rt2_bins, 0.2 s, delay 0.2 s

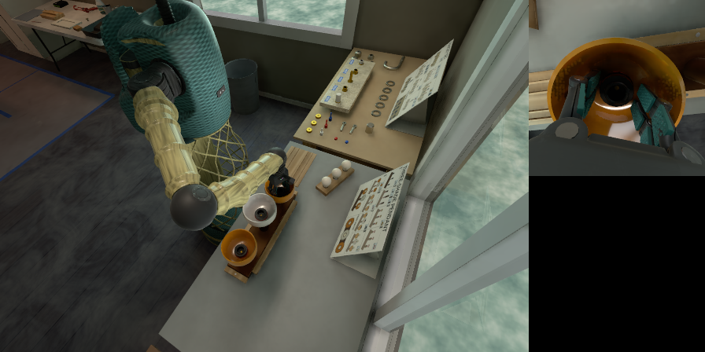R 507 -137 110, 2 0 -100, -48 -87 -1, 62. Base. Camera 828 -752 1144, -33 51 -80, 90 43 -10

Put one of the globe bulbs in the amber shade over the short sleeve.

0 132 132 159 128 128 130 115 128 128 128
